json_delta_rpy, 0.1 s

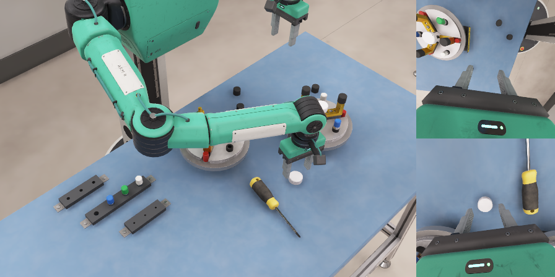R 657 -12 47, 0 -1 -100, -26 -97 1, 58. L 396 182 246, 0 -1 -100, -100 0 0, 56. Base. Camera 1135 -740 1116, -50 43 -75, 66 75 0

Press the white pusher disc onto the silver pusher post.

{}
